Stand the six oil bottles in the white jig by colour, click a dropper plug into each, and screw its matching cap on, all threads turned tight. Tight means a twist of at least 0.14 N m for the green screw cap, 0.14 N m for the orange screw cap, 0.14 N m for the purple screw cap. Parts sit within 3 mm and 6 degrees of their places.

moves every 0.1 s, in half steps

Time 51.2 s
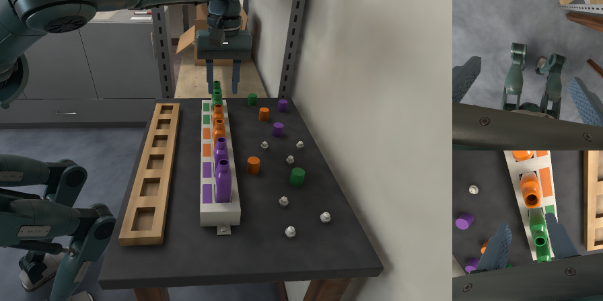C538 R499573397500600499400500492044e446515342 L379531495499600500574500432110e304489496

B519475523
B522471527
B524469529
B523470528
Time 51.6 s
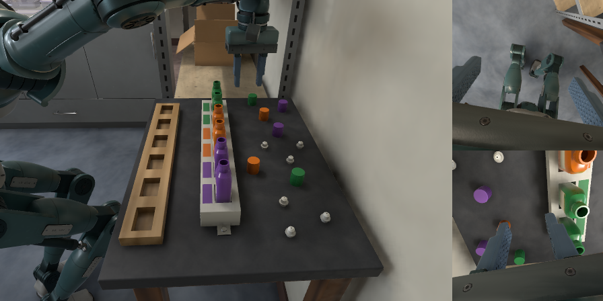C538 R513573408500600499401500485044e466515350 L386531497499600500578500438110e312489492

B521473526
B517478521
B512484515
B507492508
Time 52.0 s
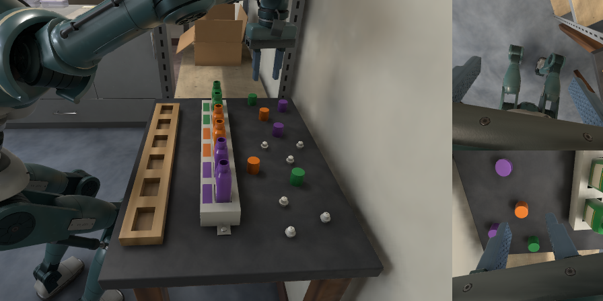C538 R526573419500600499402499478044e482515358 L393531499499600499582500443110e319489490

hold
hold
hold
hold
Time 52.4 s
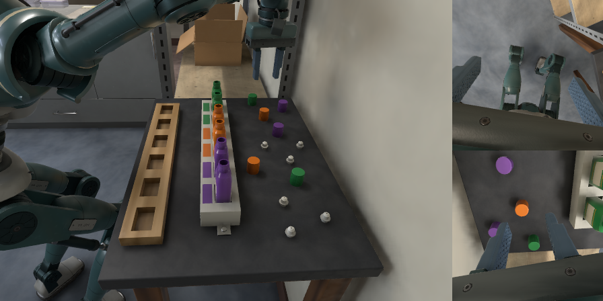C538 R525573419500600499402500478044e482515358 L393531499499600500582500443110e319489490

hold
hold
R519504475500472500488
R541508448500442500500
R554514427500424500500
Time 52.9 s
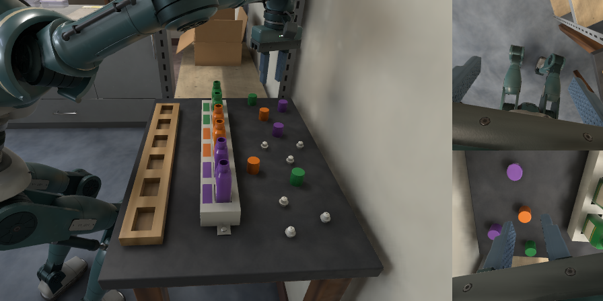C538 R530574414500600499409499458032e483518355 L393531499499600499582500443110e319489490

R559520423500414500500
R559532423500410500500
R556546425500408500500
R545566437500406500500
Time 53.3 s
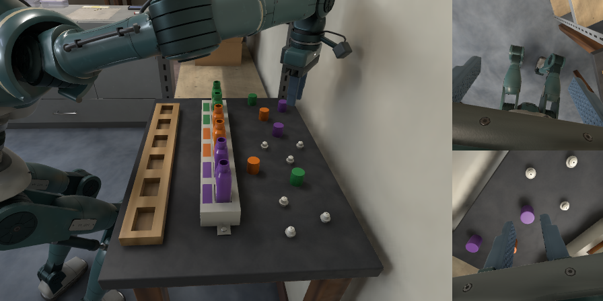C538 R542580397499600499454499411032e485527349 L393531499499600499582500443110e319489490

R534578455500412498500
R520574473500434498500
R510558486498458498500
R504530497498482498500
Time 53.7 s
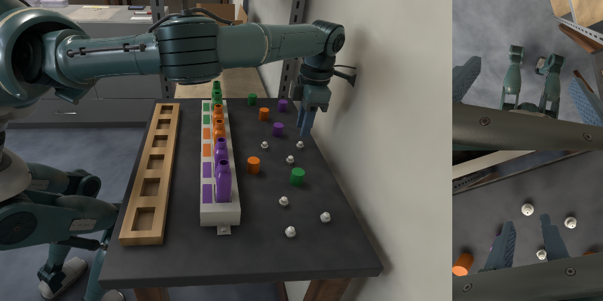C538 R547595390499600499500499400032e486534348 L393531499499600500582500443110e319489490

R500510500
hold
hold
R500516502
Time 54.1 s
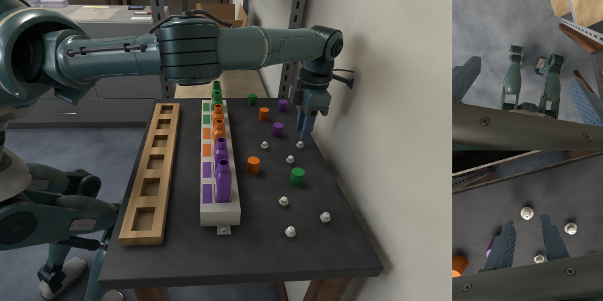C538 R547597390500600499504499400032e486535348 L393531499499600500582500443110e319489490

R502532502502500502500
R502536500
R500528500500500500488
R500518500
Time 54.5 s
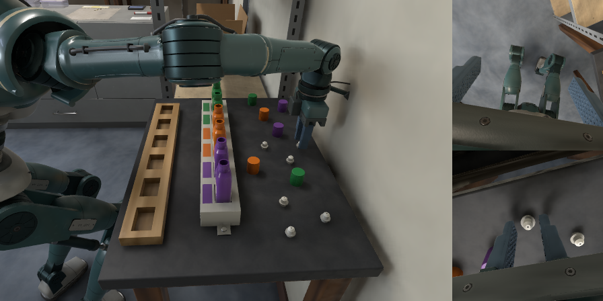C538 R547604390499600499504499400025e487536349 L393531499499600500582500443110e319489490

R500510500
hold
hold
R500500500500500500487
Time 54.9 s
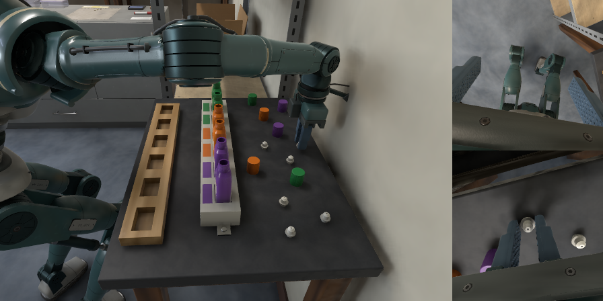C538 R548605390499600499504499400016e487536349 L393531499499600500582500443110e319489490

hold
hold
R500500500
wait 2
R496470503
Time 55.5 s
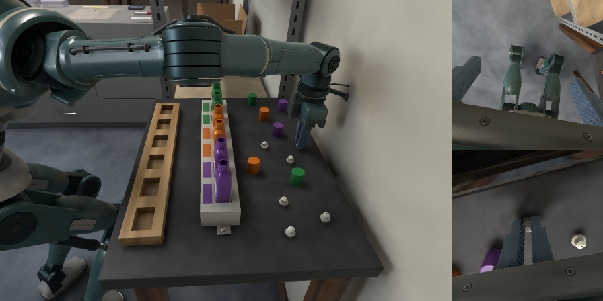C538 R547604390499600499504499400011e487536349 L393531499499600500582500443110e319489490

R489440508
R467432521e491498479
R445438536
R430448545
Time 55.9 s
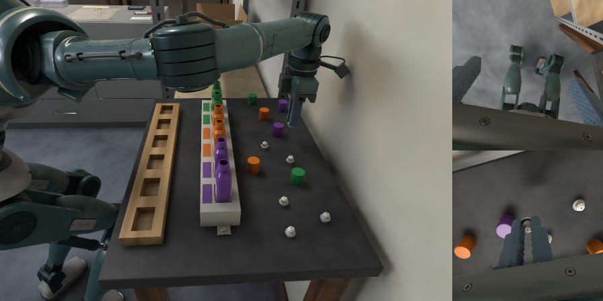C538 R539590396500600499504499400011e485535345 L393531499499600500582500443110e319489490

R422454548
R422460548
R422460548
R422458550
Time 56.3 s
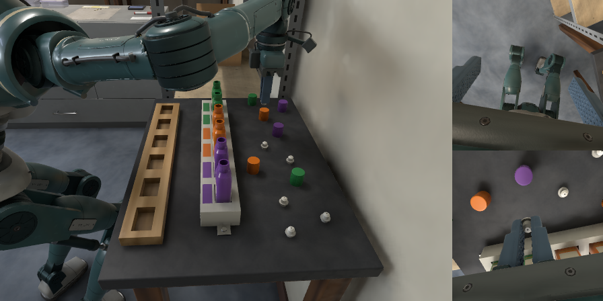C538 R524582405500600499504499400011e483534343 L393531499499600500582500443110e319489490

R422458550
R422460550
R422460550
R422458550
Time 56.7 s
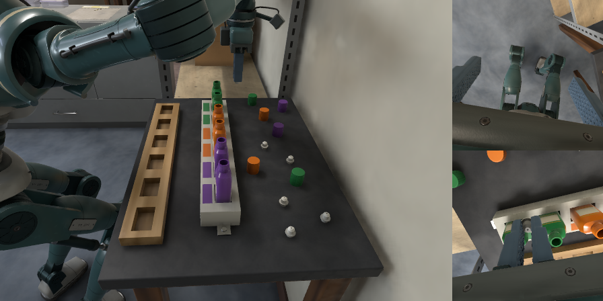C538 R505572418501600499504499400011e482524346 L393531499499600500582500443110e319489490

R424462547
R443484537
R463506524
R483512511
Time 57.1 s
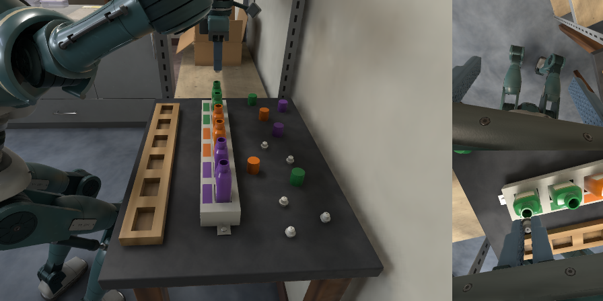C538 R494569424500600499504499400011e481517351 L393531499499600500582500443110e319489490

R495504505
hold
hold
R502520498e506516497
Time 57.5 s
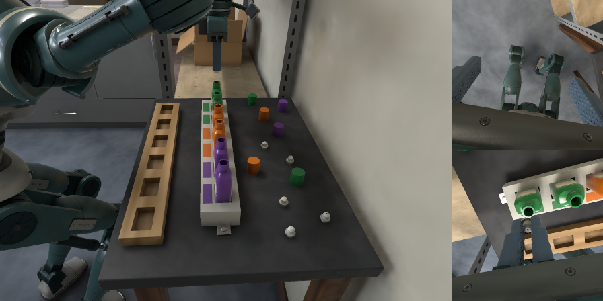C538 R494570425500600499504499400011e481516351 L393531499499600500582500443110e319489490

R502536498
R502534498
R500524500
R500524500
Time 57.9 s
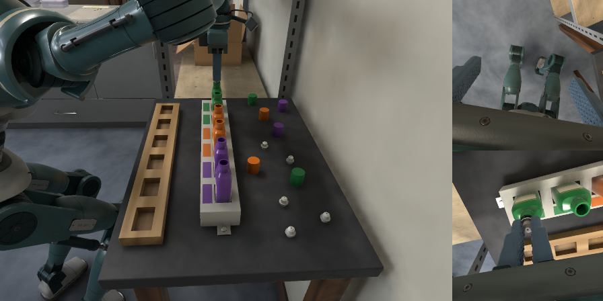C538 R494577424500600499504499400011e482520351 L393531499499600500582500443110e319489490

R500526500
R500522500
R500526500
R500528500
R500526498
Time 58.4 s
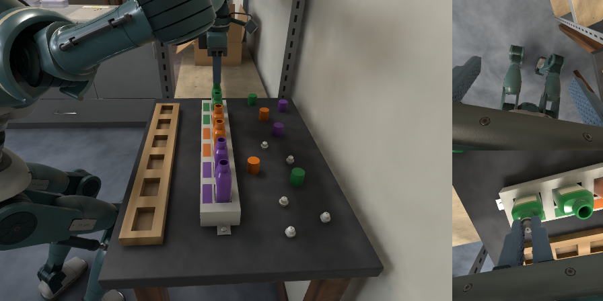C538 R494578424501600499504499400011e482520351 L392531499500600500582500443110e319489490

R500512498
R500496500
R500484500
R500472500
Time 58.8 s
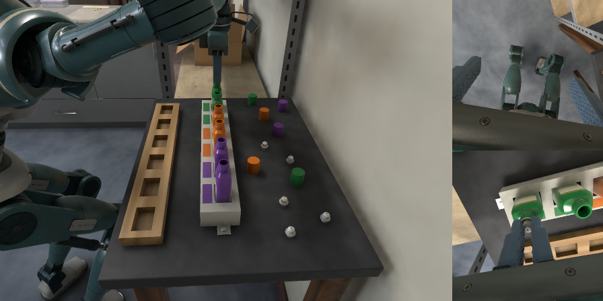C538 R494577424500600499504499400011e482520351 L393532499499600499582500443110e319489490

R500480500
R500492500
hold
hold
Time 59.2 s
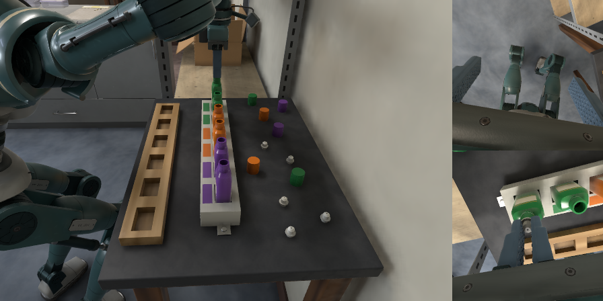C538 R494574424500600499504499400011e482519351 L393531499499600500582500443110e319489490

R500510500
R500522500
R500520500
R500510500500500500513
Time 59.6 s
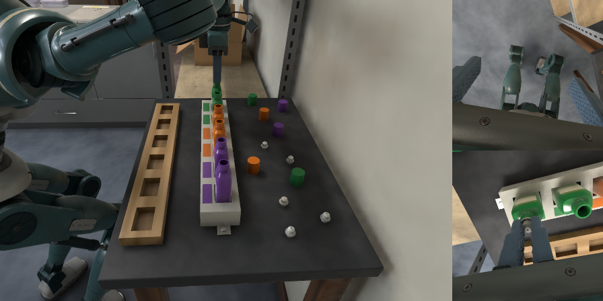C538 R494577424500600499504499400011e482520351 L393531499499600500582500443110e319489490

hold
hold
hold
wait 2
R502472498500500500508
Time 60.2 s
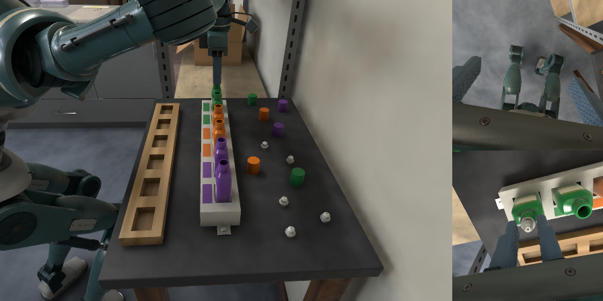C538 R494578424500600499504499400024e482520351 L393531499499600500582500443110e319489490

R507446493
R526454472
R545480449
R554514438
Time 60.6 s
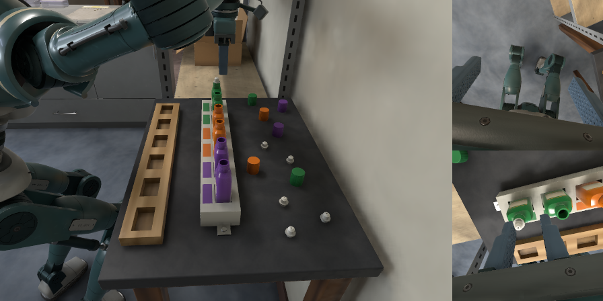C538 R499569418500600499504499400032e481522346 L393531499499600499582500443110e319489490

R556540437e510590458
R556554437
R554556440500500498500
R552554442500498498500
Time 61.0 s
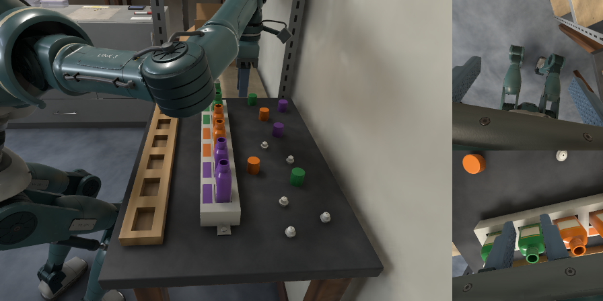C538 R511579404500600500504500400032e483545338 L393531499499600499582500443110e319489490

R554556442e493614493
R554558440e486572490
R550556440e484540484
R536550458e486522484
